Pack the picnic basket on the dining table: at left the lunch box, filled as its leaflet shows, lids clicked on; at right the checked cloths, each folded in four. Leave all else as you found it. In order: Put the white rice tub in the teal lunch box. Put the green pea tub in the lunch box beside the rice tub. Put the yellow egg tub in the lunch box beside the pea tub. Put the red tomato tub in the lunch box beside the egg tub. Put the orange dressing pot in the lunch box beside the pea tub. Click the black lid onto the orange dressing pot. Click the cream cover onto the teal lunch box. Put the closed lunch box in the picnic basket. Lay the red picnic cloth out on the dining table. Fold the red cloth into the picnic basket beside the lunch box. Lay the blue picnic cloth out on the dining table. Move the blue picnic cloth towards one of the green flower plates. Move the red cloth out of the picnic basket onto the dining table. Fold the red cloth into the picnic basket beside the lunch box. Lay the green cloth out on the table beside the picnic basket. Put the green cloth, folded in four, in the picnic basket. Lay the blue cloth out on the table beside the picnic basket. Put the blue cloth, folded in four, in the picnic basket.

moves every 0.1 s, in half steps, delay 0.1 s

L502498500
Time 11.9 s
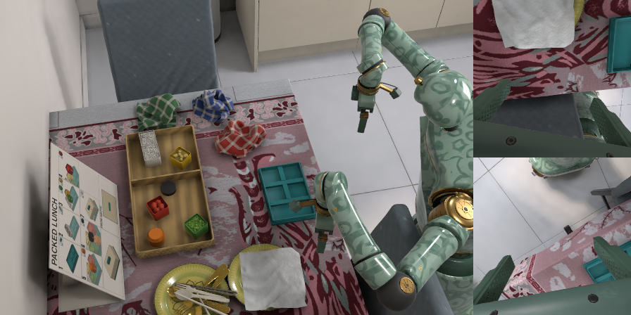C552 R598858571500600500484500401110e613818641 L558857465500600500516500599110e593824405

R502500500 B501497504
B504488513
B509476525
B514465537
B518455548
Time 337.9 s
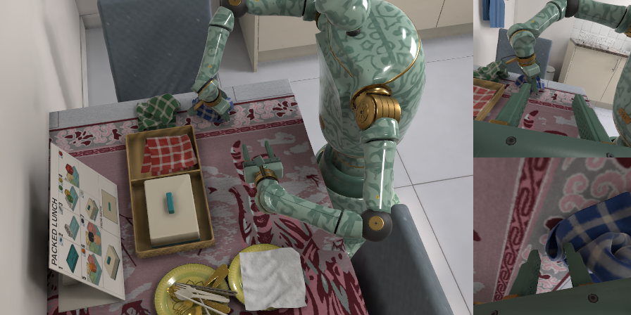C552 R485900611524594525428500569034e496810654 L512852540481509598598500520058e592846464

hold
R500498500500500500466
hold
hold
hold
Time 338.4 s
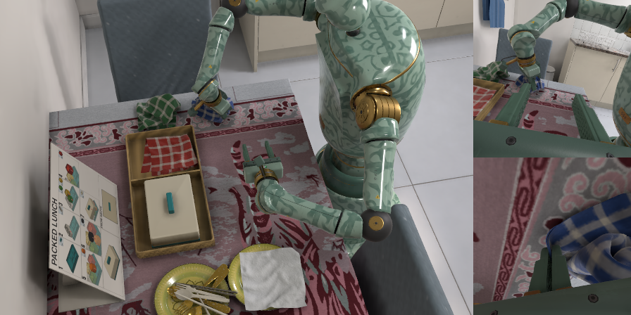C552 R485900611524594525428500569003e496810654 L512852540481509598598500520058e592846464

hold
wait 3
R504496499
R507490497
R508484493
R510480492
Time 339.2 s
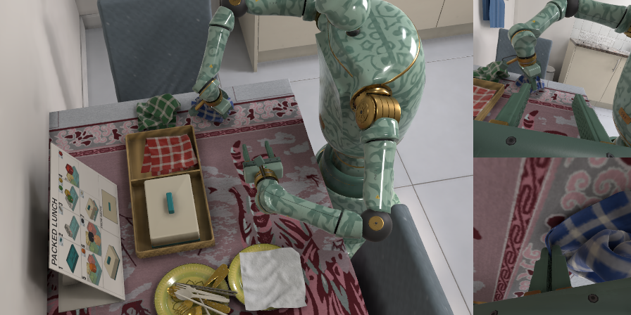C552 R486899610523594525428500569003e496809654 L512852540481509598598500520058e592846464

R514472491500498500500
R517464489498496500500
R519454488498492502500
R521446486495490503500e505456503
R524440485495488503500
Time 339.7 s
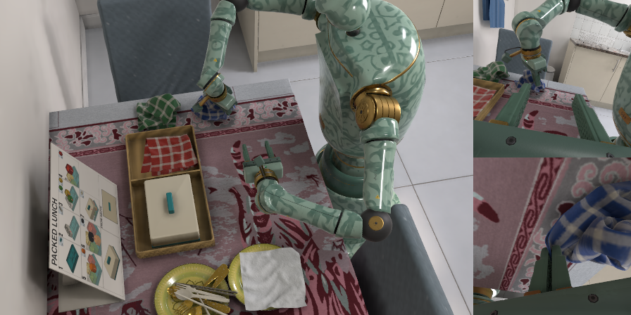C552 R491888607520595524424500565003e497801655 L512852540481509598598500520058e592846464

R524436485493486503500
R522432484493482505500
R522426484493480505500
R524424485493478505500
R521424486491478504500
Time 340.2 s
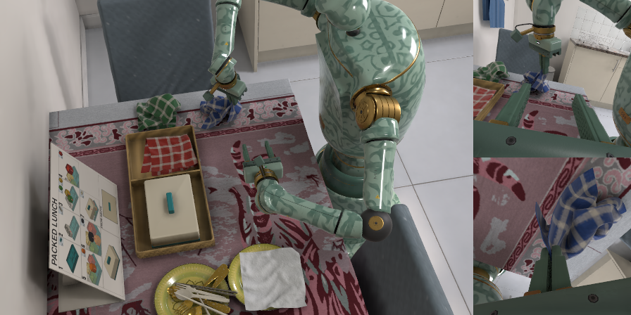C552 R497868602511597520413500550003e500787657 L512852539481509598598500520058e592846464

R519424490491478504500
R516424491491478502500
R512422492491476502500
R509422496493476503500
R506420499494476501500
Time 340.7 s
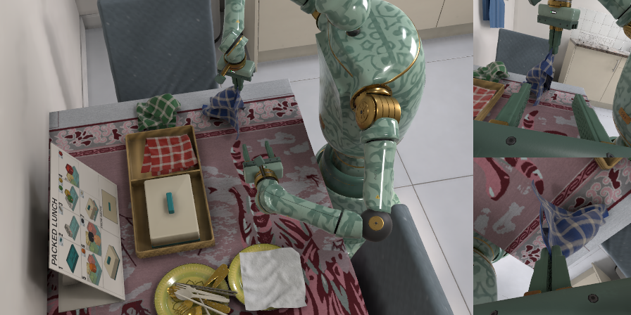C552 R500849600505599514405501532003e506775662 L512852540481509598598500520058e592846464

R504420499494476501500
R502418500492476500500
R502418502492476500500
R502418502494474501500
R502420502494474501500
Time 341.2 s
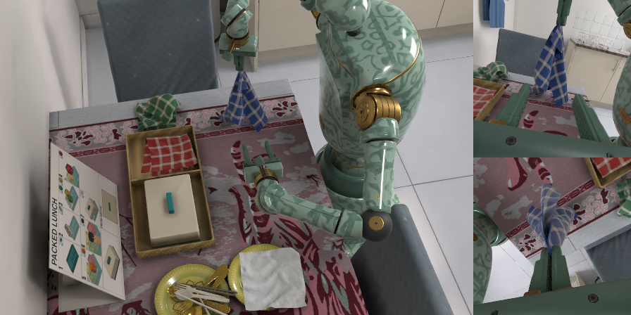C552 R500827600502600508400501510003e513766667 L512852540481509598598500520058e592846464

R502420500494476501500
R502422502494476501500
R502428502494478501500
R502438502494480501500
R500448500496484499500e521478498
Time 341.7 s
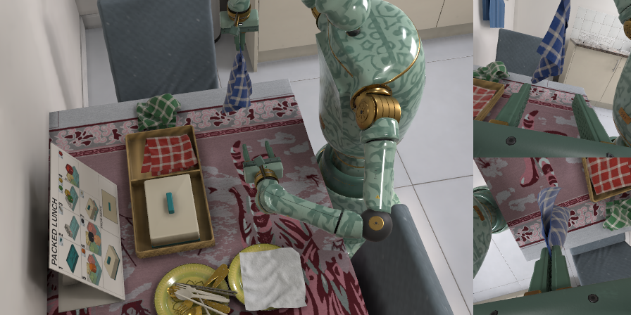C552 R500807600500600502401500488003e519759669 L512852540481509598598500520058e592846464

R500458500498488500500
R502468500498490502500
R502476500498492502500
R502486502
hold
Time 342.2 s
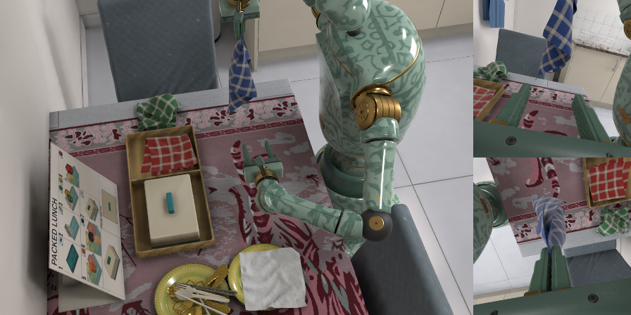C552 R500799601500600500402500481003e522756669 L512852540481509598598500520058e592846464

R500500500
R500500500
hold
hold
hold
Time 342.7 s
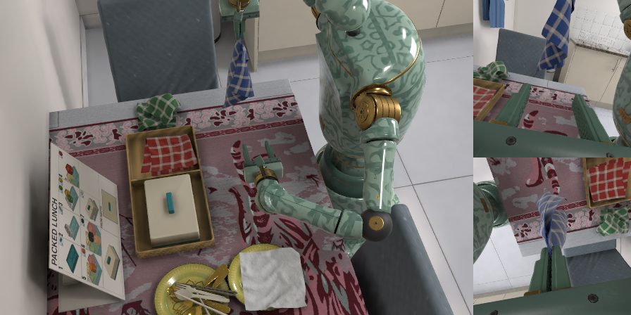C552 R500800600500600500402500481003e522756668 L512852540481509598598500520058e592846464

hold
hold
hold
hold
hold
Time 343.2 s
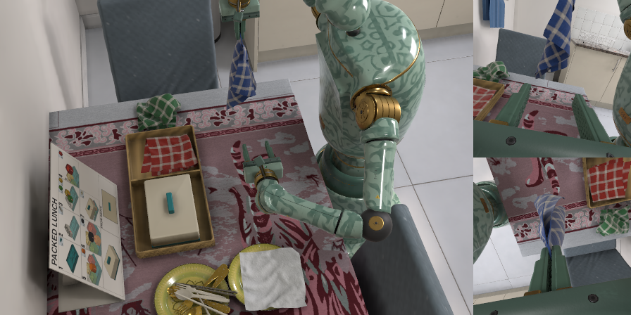C552 R500800600500600500402500481003e522756668 L512852540481509598598500520058e592846464

hold
hold
hold
hold
hold
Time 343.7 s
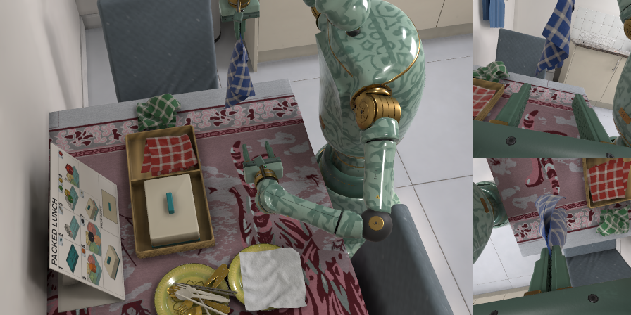C552 R500800600500600500402500481003e522756668 L512852540481509598598500520058e592846464

hold
hold
hold
hold
hold
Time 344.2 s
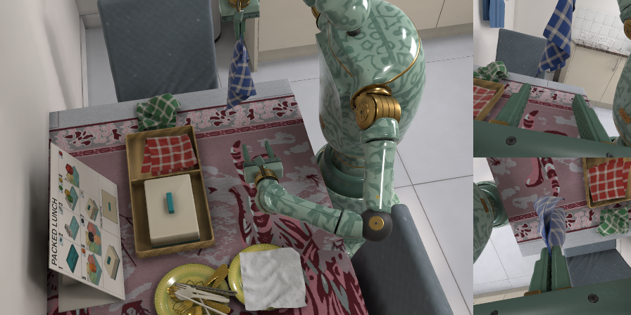C552 R500800600500600500402500481003e522756668 L512852540481509598598500520058e592846464

hold
hold
hold
hold
hold
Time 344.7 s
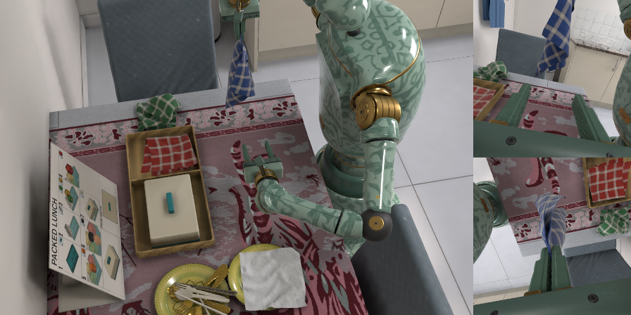C552 R500800600500600500402500481003e522756668 L512852540481509598598500520058e592846464

hold
hold
hold
hold
hold
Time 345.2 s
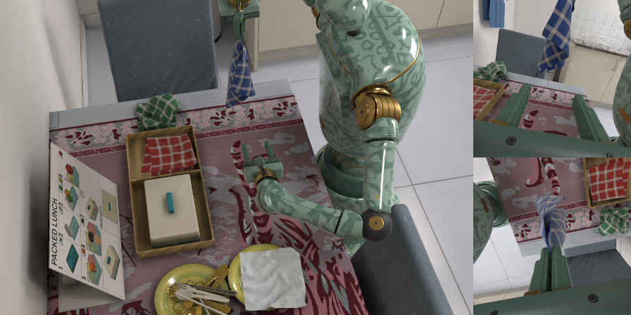C552 R500800600500600500402500481003e522756668 L512852540481509598598500520058e592846464

hold
hold
hold
hold
hold
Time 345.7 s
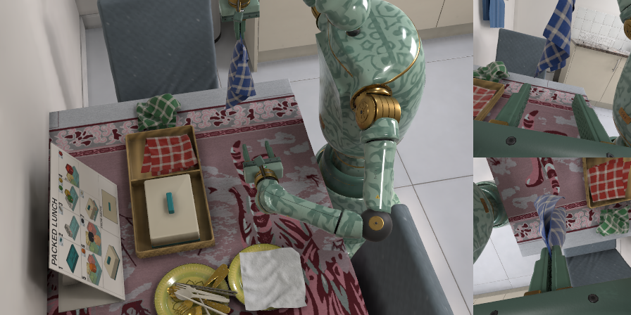C552 R500800600500600500402500481003e522756668 L512852540481509598598500520058e592846464

hold
hold
hold
hold
hold
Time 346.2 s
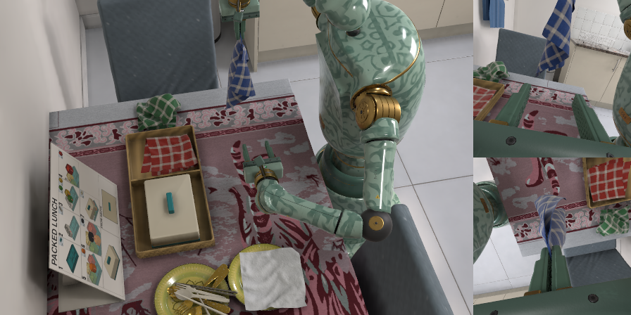C552 R500800600500600500402500481003e522756668 L512852540481509598598500520058e592846464

hold
hold
hold
hold
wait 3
R500500500500496500500 L500498502
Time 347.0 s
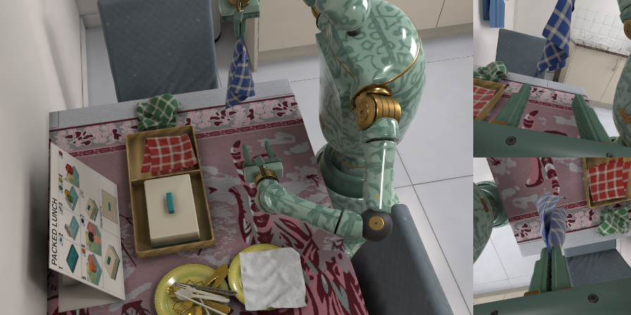C552 R500800600500600500402500481003e522756668 L512852540481509598598500520058e592846464

R500500500500492500500 L499498504e499510504
R498500500500488500500 L501496506e498514508
R498498500500486500500 L501496506500502500500e498514508
R498498500500482500500 L500494508e494514507
R498500500500478500500 L499494512e494516509
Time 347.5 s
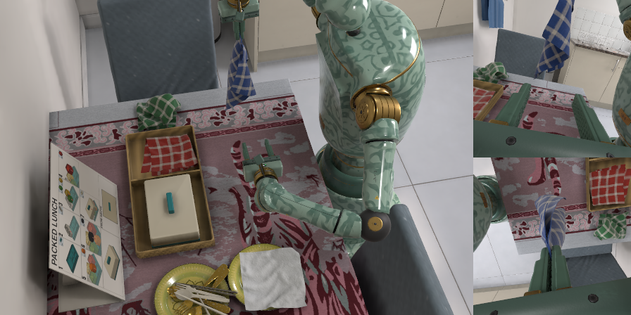C552 R500800600500600500405500469003e522756668 L512851541481509598598500519058e592849466

R496502499500474502500 L499494514500502500500e492514509
R496502501500470502500 L499492514502502500500e490514510
R494500501498468500500 L499492514502502500500e490516510
R494500499498470500500 L499492516500502500500e490516510
R496502499500470500500 L499492516500504500500e490514510
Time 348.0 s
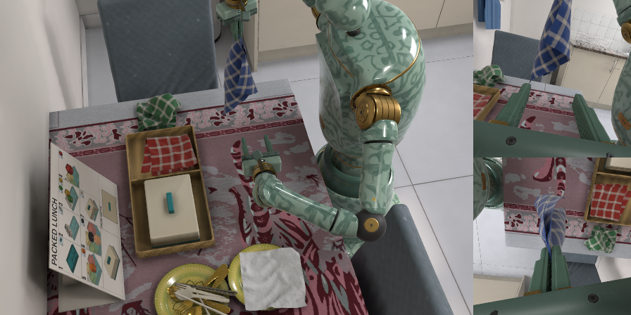C552 R498800600500600500416500445003e521757668 L511849545483508598599500517058e589854469

R496500499500468500500 L501490516e490514510
R496500499500468500500 L501492516
R494502499500470500500 L499492516500502500500
R494500499500470502500 L499490514
R496500499500470502500 L499492514502502500500
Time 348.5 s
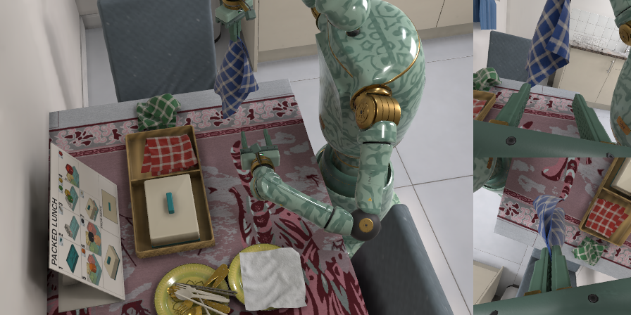C552 R496801600500600500436500424003e520758667 L511847549485508599599500515058e586856470

R496500499500468500500 L500492518502504500500
R494500499500468500500 L498492520
R494502501500470500500 L498492520
R496502501500470500500 L498492520502502500500
R496500499500468500500 L499492522
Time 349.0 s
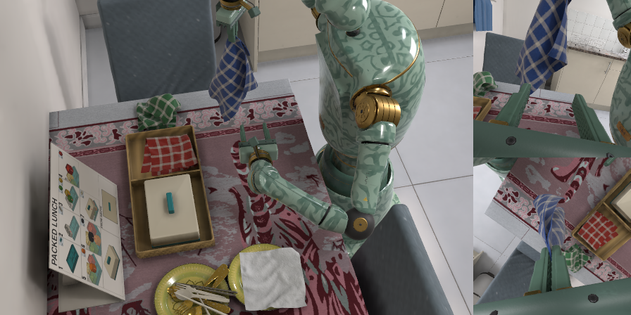C552 R495801600500600500460500408003e520758667 L511845554488506599599500512058e583857472

R494500499500468500500 L497492522502502500500
R494500499500470502500 L497492522500502500500
R496500499500470502500 L497492524500504500500
R496500499500468500500 L499492526
R496502499500468500500 L497492524502502500500
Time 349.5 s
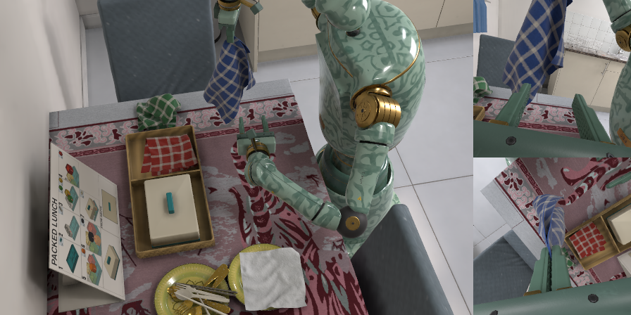C552 R493801599500600500489500401003e519759666 L510843561491506599600500510058e578859475

R494502499500470500500 L497492524502502500500
R494500499500470500500 L497492524
R496500499500470500500 L497492524502502500500
R496500499500468502500 L499492524
R496500499500472502500 L497492522500502500500
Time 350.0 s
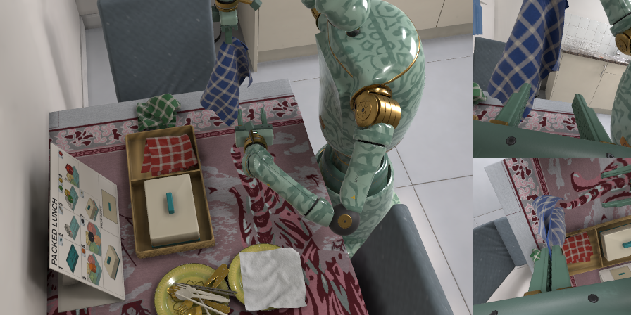C552 R491802599500600500520500402003e518759665 L509841568493504600600500507058e574861478

R496500499500476500500 L498492520500502500500
R498500500500480500500 L499496516
R498500500500484500500 L499496512
R500500500500488500500 L500496508502502500500
R500500500500490500500 L501498506
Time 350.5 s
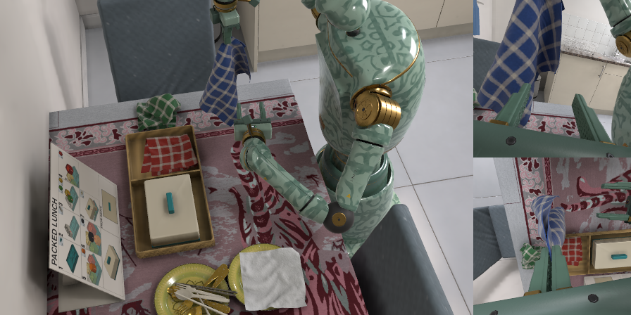C552 R490802599500600500534500406003e518760665 L508840571494503600600500506058e570861480

hold
R500498500
L500498500
hold
hold
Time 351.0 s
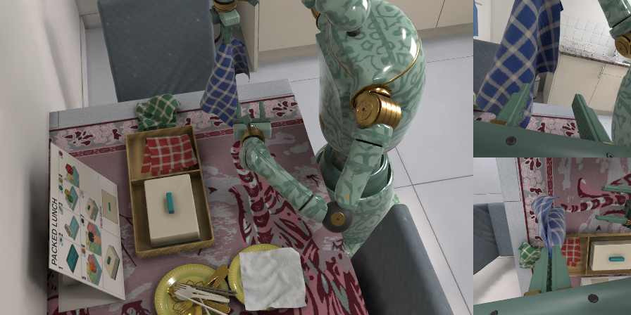C552 R490802599500600500536500407003e518760665 L508840572494503600600500506058e570862481

hold
hold
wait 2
L503498513498496500494
L502498527498492500486
L501496543498488500500
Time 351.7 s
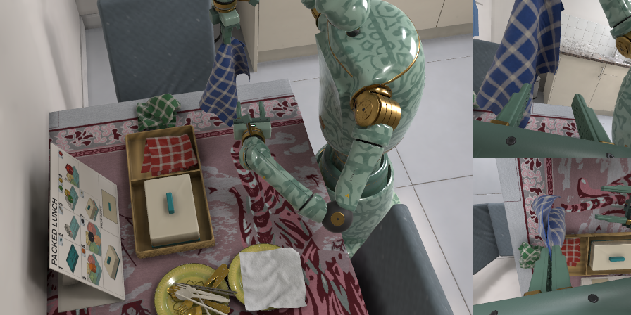C552 R490802599500600500536500407003e518760665 L508840573492504600600500508044e570862481

L503496556496484499492
L504494560496482501500
L502494558498482502500
L501496553498486500500
L498496549498490500500
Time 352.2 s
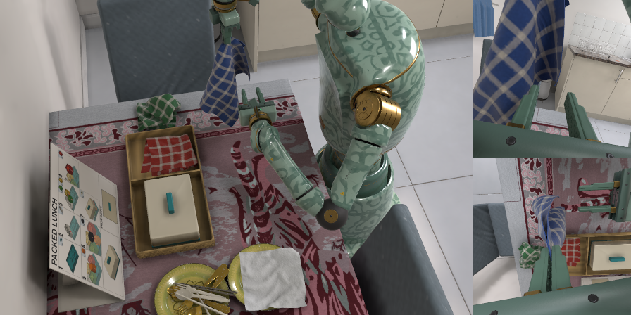C552 R490802599500600500536500407003e518760665 L509839588478507597598500522036e565863485

L495498544
L494500540500498500497
L493500535
L493500533
L494502527
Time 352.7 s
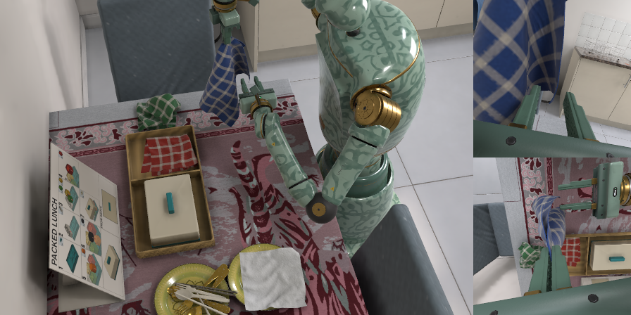C552 R490802599500600500536500407003e518760665 L507839599475507597597500525033e559865492

L496500520
L498500510
hold
hold
L502498500
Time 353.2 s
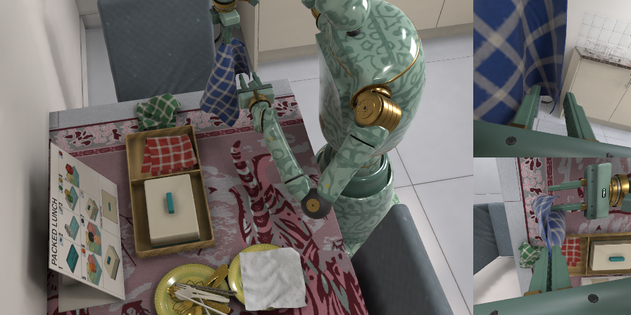C552 R490802599500600500536500407003e518760665 L507839603475507597597500525033e557866494

hold
L502498500500500500467
hold
hold
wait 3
Le492478482
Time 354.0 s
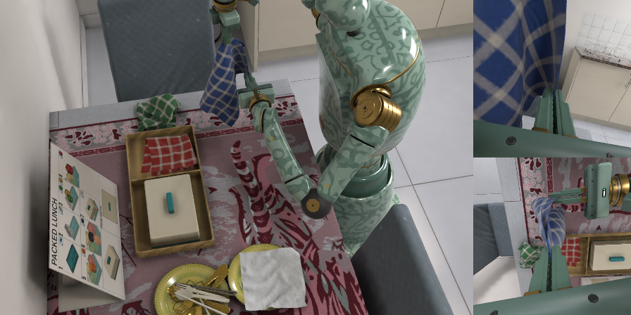C552 R490802599500600500536500407003e518760665 L507839603475507597597500525002e557866494

Le478446461
Le470424451
Le469416455
L500498500e469414463
Le471416471
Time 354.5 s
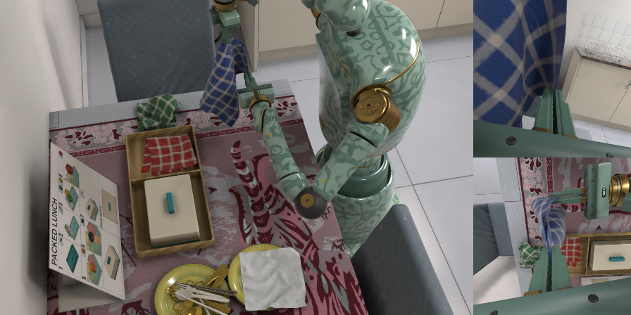C552 R490802599500600500536500407003e518760665 L507839603475507597597500525002e550847484

L500498498500500500500e474422478
Le481436486
L502498500e485454493
Le490468498
Le494480499
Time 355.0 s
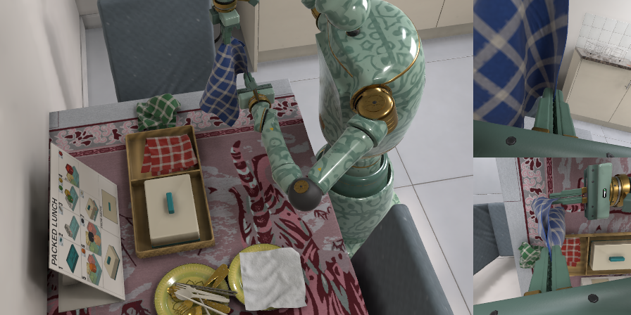C552 R490802599500600500536500407003e518760665 L507839602475507597597500525002e545832481

hold
Le496490499
hold
Le498492500
hold
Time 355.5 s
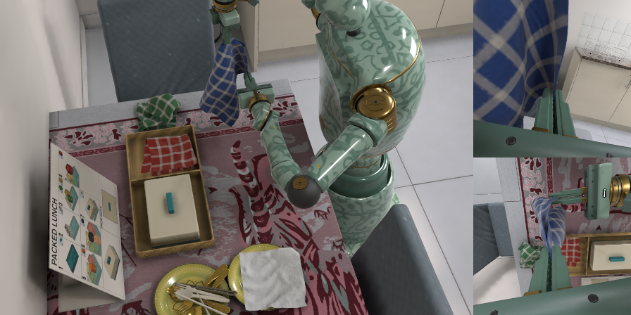C552 R490802599500600500536500407003e518760665 L507839603475507597597500525002e544830481

hold
Le498496500
hold
R503498503498504500500 L503492497496500499500
R505498503497512497500 L502486488492500498500
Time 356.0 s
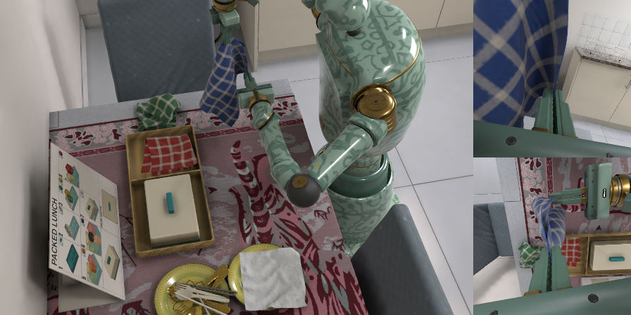C552 R490802599500600500535500406003e518760665 L507839602475508597597500525002e544828480

R507498504493520494500 L503478478484502497500
R507500506491528494500 L503468468477502495500
R507500508491532494500e497506516 L504464464473502492500e514344493
R509498506491532494500e501506523 L504464464473502492500e526348503
R509498506490534492500 L504464462473502492500
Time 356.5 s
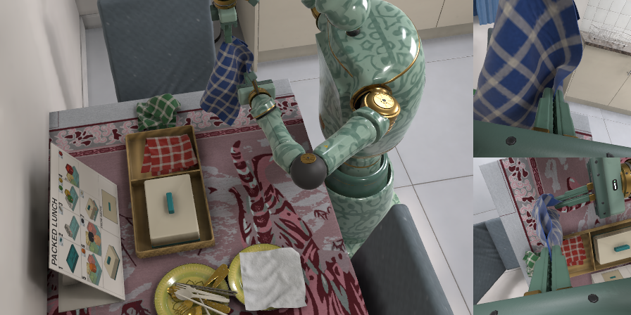C552 R492802600504599491507490401003e517762670 L507830593478530593597500523002e547796478

R509498506490534492500 L504462464473502492500
R507500508490534492500 L504462464473502492500
R507498506491534494500 L504464462471502494500
R509498506491534494500 L502464462473502494500
R509498506491534494500 L504462462473502492500e554416542
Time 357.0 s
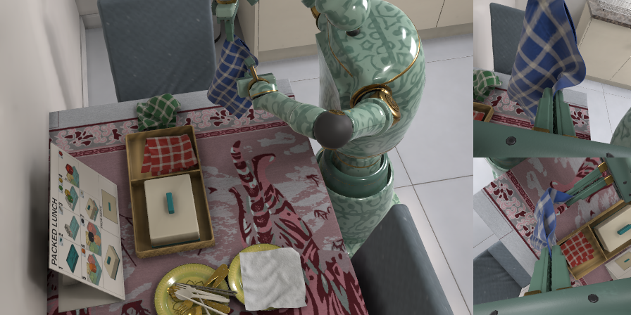C552 R494802601506598481478483404003e517765677 L507822583481551584597501522002e560764485

R507500504490532492500 L504464464473502492500e547434539
R507504497488532489500 L504466464473502494500e545442540
R508510491487530485500 L503468468473502494500e538450543
R511514486485528483500 L502468472475502493500e532458542
R512518480485526483500 L503468474475502493500e521474525
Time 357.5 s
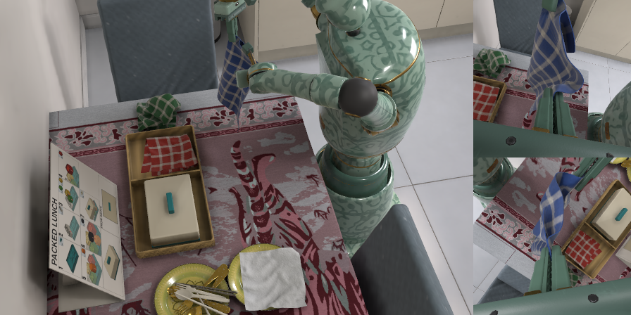C552 R496804600509594468449477417003e516770683 L508813574485570570598500521002e572750495

R510518480486526481500 L503470476475502495500e509492506
R511518478484526480500 L503470474475502495500e502498498
R511520478484526480500 L501470474477500495500e502498502
R512520480484526480500 L501468474477500495500e501496506
R510518480483526482500 L503468474475500495500e498496510
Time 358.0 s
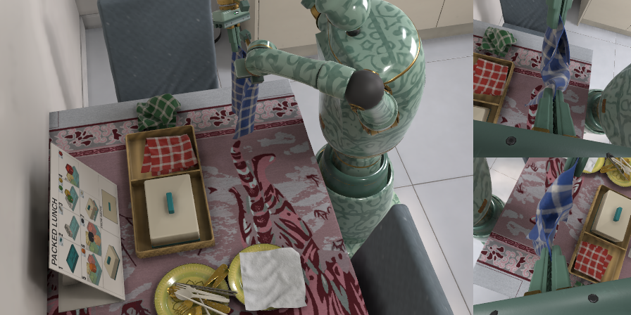C552 R499810594515586452427477435003e513778687 L508804567488584553598500521002e574748496

R508518479483526482500 L503468474475502495500e495494513
R510518480486526481500 L503468474477502495500e493494515
R510516480486526481500 L503468474477502493500e492494517
R509518477486526481526 L505468475475502493500e490492520
R508520481483524482500 L505472478478502495500e490492520
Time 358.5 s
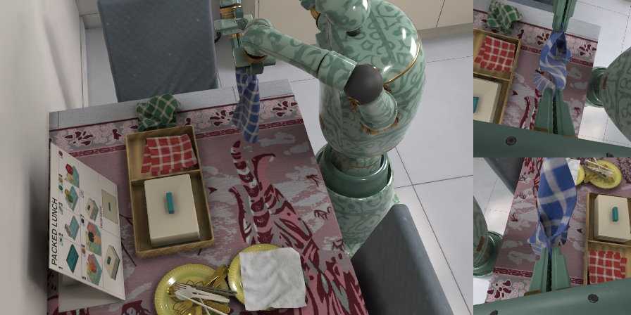C552 R501815588516576437411484458006e512785692 L509796559493594533598500520002e573747500

R507522485483522482540 L502476482482500496500e492494517
R503522495483518484518 L502484488488500498500e492498510
R498520508481514484511 L502492492494502499500e494502501
R494516527479510485500 L502498492e493506492
R490514547476506487505 L504500493e494508489
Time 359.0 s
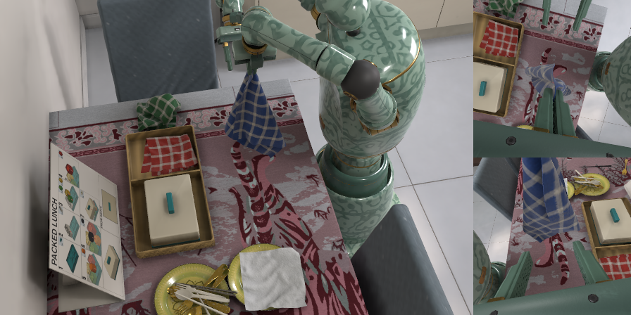C552 R501820589515561422404492475057e514796700 L509792556495597524598500520002e572746501

R488514557474504486500 L504500493e495510487
R490516557472504486503 L504500493e495510487
R492526547470502487500 L504500491e495510487
R494536536470502489500 L504498491e494508489
R497544526468502489500 L502498492e494508489
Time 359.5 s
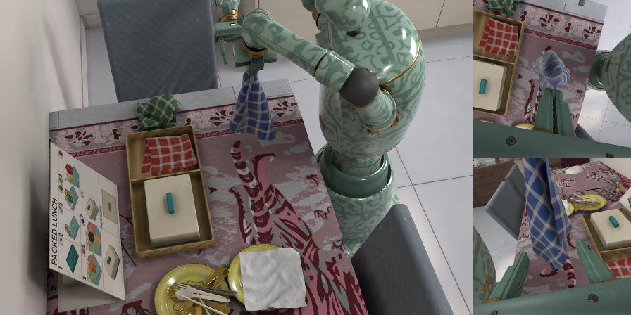C552 R499827602518537409402497479065e526811714 L510792553495597524598500520002e571749497

R498548520465500491505 L501498494e494508491
R498550520465500491500 L503500495e494510491
R498548520465500491500 L503500495e494510491
R498542518471500492500 L503500495e494508491
R499532512478500495500 L503498495e494508491
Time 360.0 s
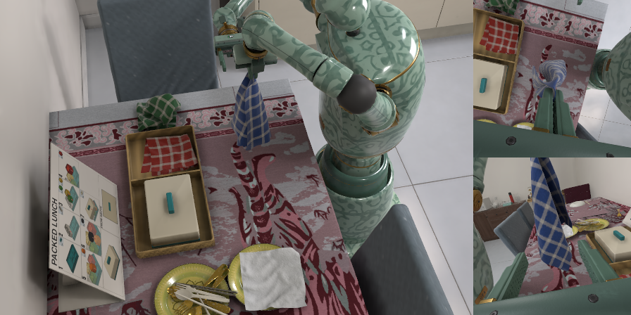C552 R499840607520506402402500480070e532824717 L510792552495597524598500520002e570751494

R501518506486500497500 Le493506494
hold
hold
hold
hold
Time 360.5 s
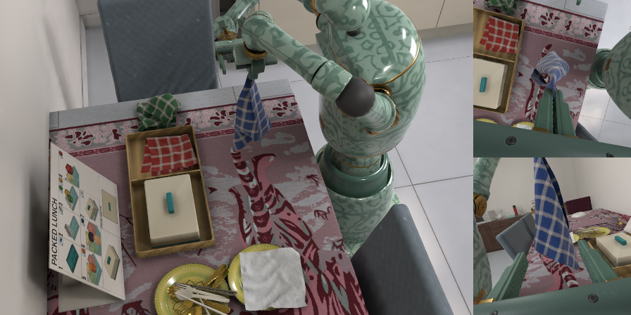C552 R499842608520499402402500480070e532827717 L510792552495597524598500520002e569752493

L500500500
hold
hold
hold
hold
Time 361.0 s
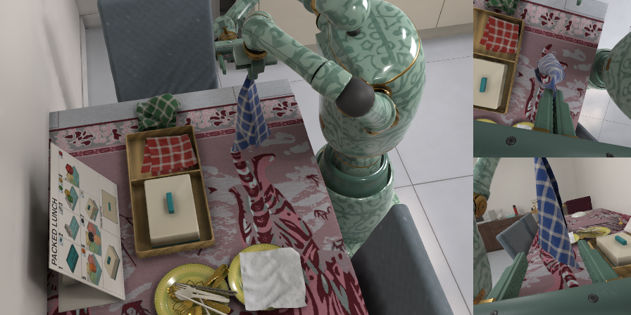C552 R499842608520499402402500480070e532827717 L510792552495597524598500520002e569752493

hold
hold
hold
hold
hold
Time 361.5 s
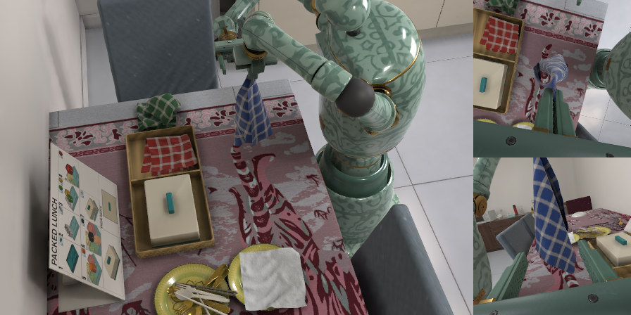C552 R499842608520499402402500480070e532827717 L510792552495597524598500520002e569752493

hold
hold
hold
hold
hold
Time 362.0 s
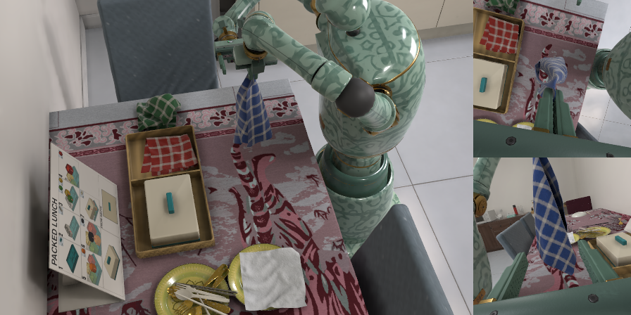C552 R499842608520499402402500480070e532827717 L510792552495597524598500520002e569752493

hold
hold
hold
hold
hold
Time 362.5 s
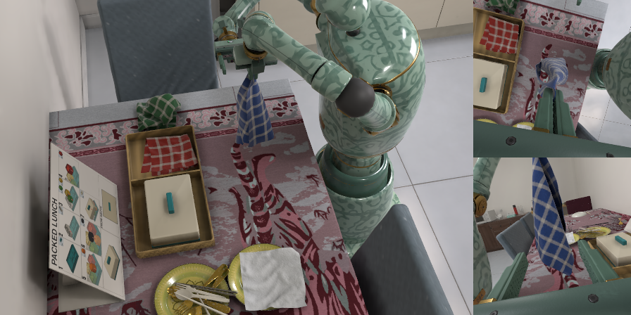C552 R499842608520499402402500480070e532827717 L510792552495597524598500520002e569752493

hold
hold
hold
hold
hold
